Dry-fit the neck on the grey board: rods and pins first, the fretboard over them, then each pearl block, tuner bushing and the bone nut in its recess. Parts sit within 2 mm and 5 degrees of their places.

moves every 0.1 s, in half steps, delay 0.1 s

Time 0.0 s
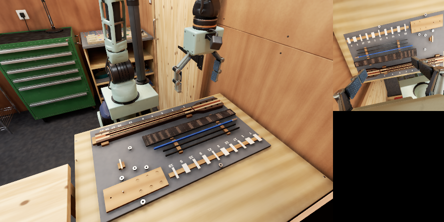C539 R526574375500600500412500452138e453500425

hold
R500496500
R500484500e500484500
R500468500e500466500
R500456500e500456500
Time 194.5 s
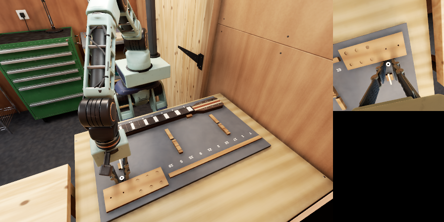C539 R462631323500600499410500457022e458512397

hold
hold
hold
hold
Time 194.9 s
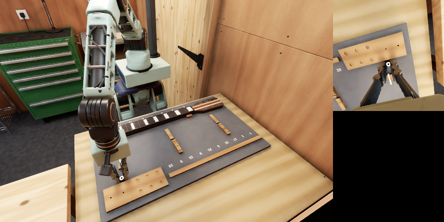C539 R462631323500600499410500457013e458512396

hold
R500488500
R501474503
R510458511500492500500
R523450523500484500500
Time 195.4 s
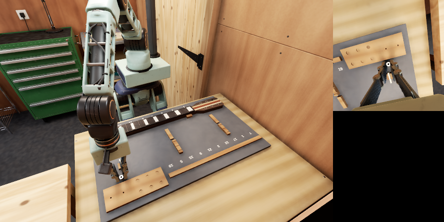C539 R462628324500600499410500457013e458510398

R541456546500478500500
R559470565502472501500
R569484576502470501500
R572492580503470499500
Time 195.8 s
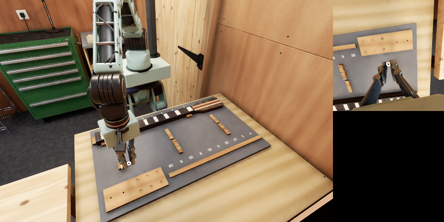C539 R470619333500600499418499443013e461500406

R571498582503468499500
R571500582500468500500
R571500582500470500500
R573500583503470499500
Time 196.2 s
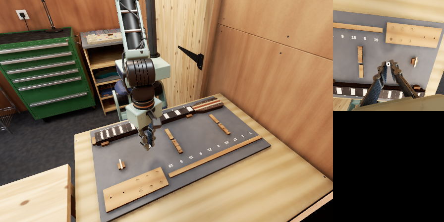C539 R486619350500600499433499425013e466492415

R572500580503470499500
R572500580502470501500
R571500582500468500500
R573500583501468498500
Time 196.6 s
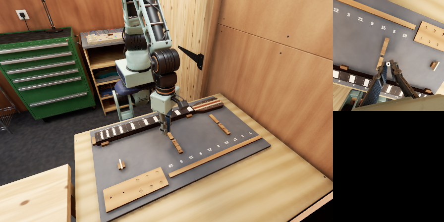C539 R502618368500600499452499412013e471487423

R572500580503470499500
R572500580502470501500
R571500582502470501500
R573500583501470498500
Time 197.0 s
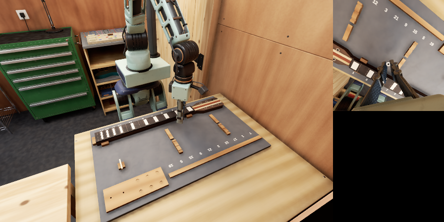C539 R517619386500600499474499403013e476484430

R574500581501468498500
R572500580500468500500
R571500582502470501500
R571500582503470499500
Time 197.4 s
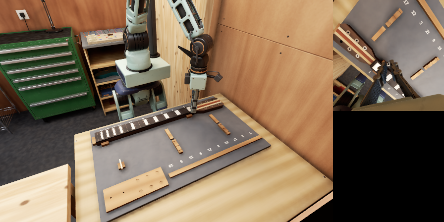C539 R533619404500600499497499400013e483484435

R574500581501470498500
R572502580500470500500
R571506577500468500500
R566512573501470498500
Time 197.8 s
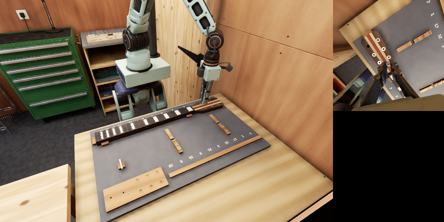C539 R549619421500600499520499402013e491485438

R554518561501474498500
R541522546501478498500
R525524528501484498500
R510522511
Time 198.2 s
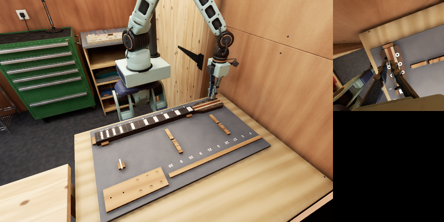C539 R561622435500600499540499408013e500489439

R503512503500498500500
hold
hold
hold
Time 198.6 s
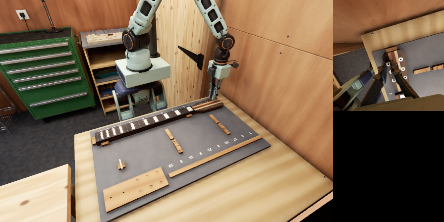C539 R562625437500600499543499410013e503491438

R500502500
R500504500
R500506500
R500506500
R500504500
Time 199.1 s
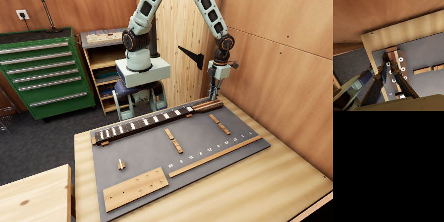C539 R562626437500600499543499410013e503491438

hold
hold
hold
R500506500
R500510500
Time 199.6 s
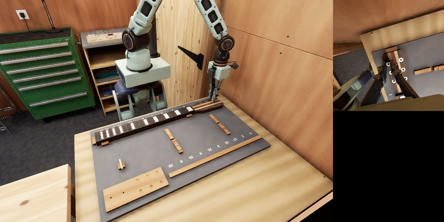C539 R562626437500600499543499410013e503491438

R500508500
hold
hold
R500500500500500500510
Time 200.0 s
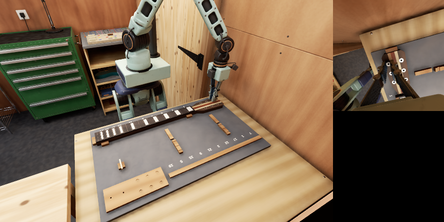C539 R562628437500600499543499410013e504492438

R500500500500500500509
hold
hold
R500502500
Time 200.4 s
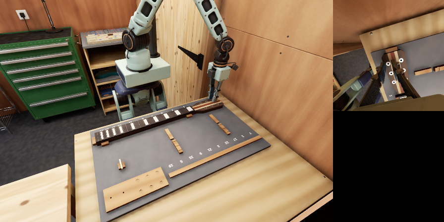C539 R562628437500600499543499410022e504492438

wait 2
R500490500
R497476497500500500530
R485466485
R466466468
R448474449
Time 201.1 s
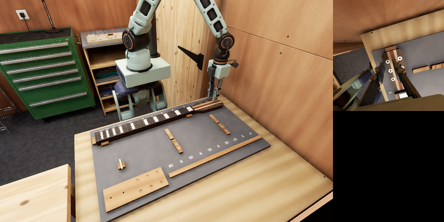C539 R561623435500600499543499410035e501489438

R433484433
R425494427
R423498427
R422500424
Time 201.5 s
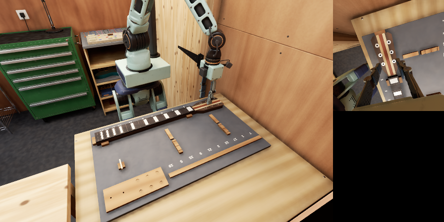C539 R548619422501600499543499410052e489485437

R422500424
R422500424
R422500424
R423500422
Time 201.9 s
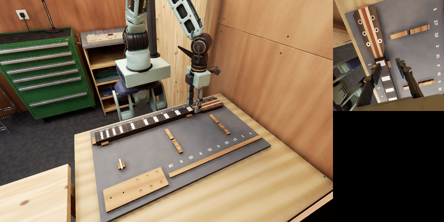C539 R531619406501600499543499410052e479483433

R423500422e454504475
R422500424500500500500e455506473
R420500423e460508478
R424500425e464510478
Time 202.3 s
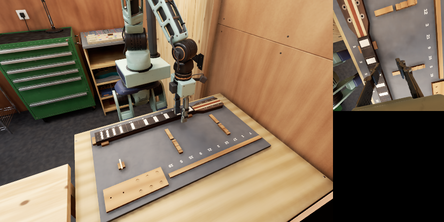C539 R514619389501600500543499410052e469484428

R425500423
R422500424
R420500423
R422500424
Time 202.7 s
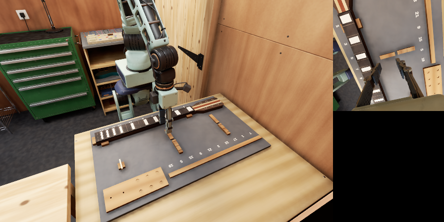C539 R497619372501600500543499410052e461487423

R424500425
R424502425
R424504425
R426506426
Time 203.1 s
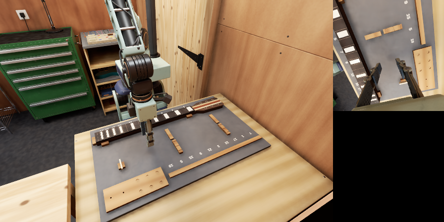C539 R480619355501600500543499410052e453492416

R430510430
R443518442
R456522456
R473524473
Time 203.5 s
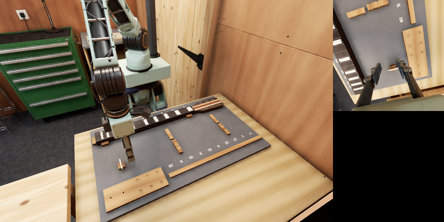C539 R465622341501600500543500410052e446499409

R486520487
R495512496
hold
hold
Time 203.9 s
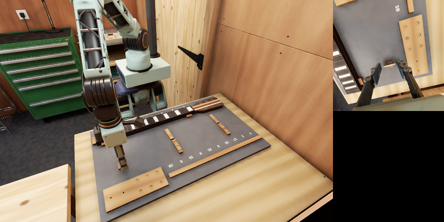C539 R461626337500600500543499410052e444503405

hold
R500508500
R500514500
R502514501
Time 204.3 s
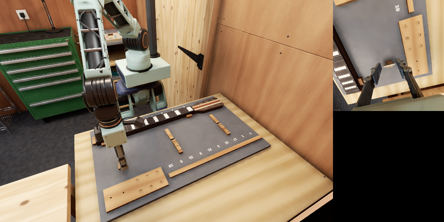C539 R461626337500600499543499410052e444503405

R500510500
hold
hold
R500500500500500500485
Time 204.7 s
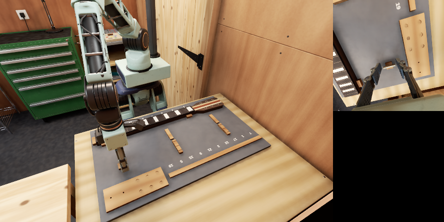C539 R461629337500600499543499410052e444504404

hold
hold
hold
hold
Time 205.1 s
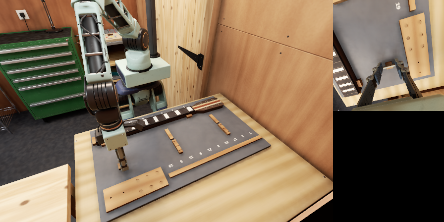C539 R461629337500600499543499410042e444504404

R500500500500500500493
R500500500500500500504
hold
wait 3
R500488500
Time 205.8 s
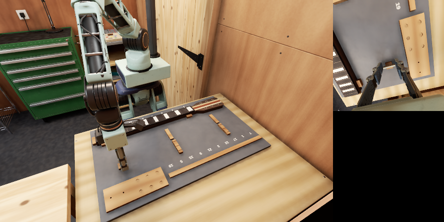C539 R461629337500600499543499410042e444504404

R503474503
R511462514
R525458527
R543466545
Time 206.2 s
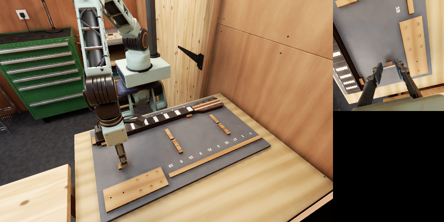C539 R462624338500600499543499410042e444501407

R558478561
R565488570
R568494574
R570500575
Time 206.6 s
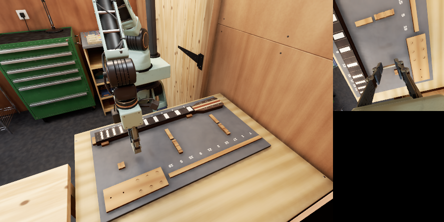C539 R473618350500600499543499410042e450493415

R570500575
R570500575
R569500576
R568500574
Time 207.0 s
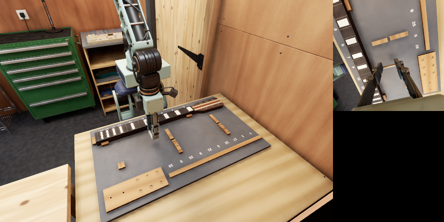C539 R489618367500600499543499410042e458487422

R570500575
R570500575
R570500575
R568498574
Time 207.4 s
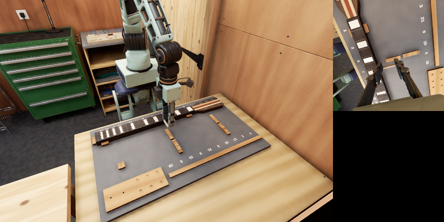C539 R504618383500600499543499410042e465483429

R568500574
R570502575
R570502575
R567504571
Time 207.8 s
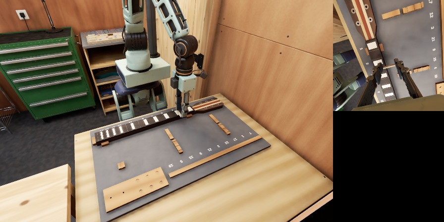C539 R519618399500600499543499410042e473482434

R564508568
R554514557
R542518545
R525518528
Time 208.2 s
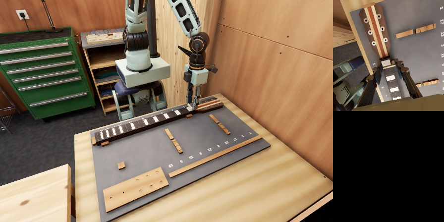C539 R532620414500600499543499410042e481482436

R511518514
R505512504
hold
hold
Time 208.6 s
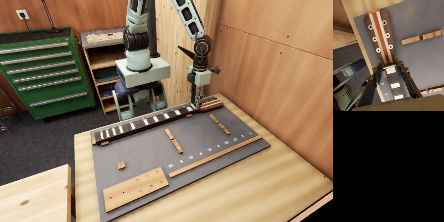C539 R536624418501600500543499410042e485484435

hold
R500506500
R500512500
R500512500
R500510500
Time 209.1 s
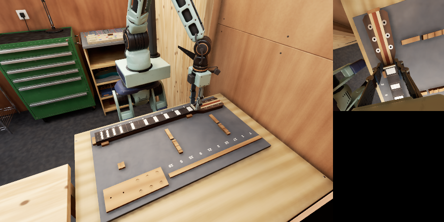C539 R536625418501600500543499410042e486485434

R500506500
R500506500
hold
hold
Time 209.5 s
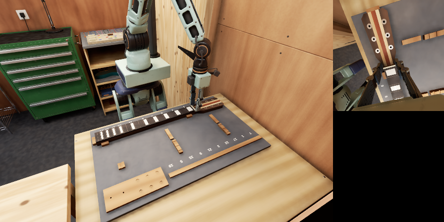C539 R536627418501600500543499410042e487485433

R500502500500500500510
hold
hold
hold
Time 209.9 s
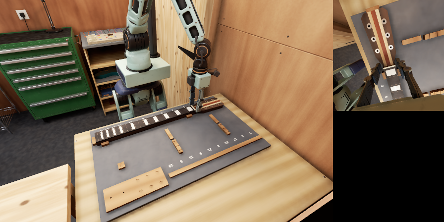C539 R536627418501600499543499410052e487486433

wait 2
R500486500
R500470500500500500518
R496450500
R489434500
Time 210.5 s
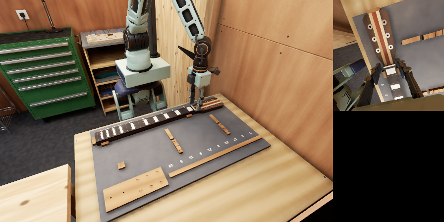C539 R536624418501600499543499410052e485484435

R480422500
R473416501
R471424500
R476438500
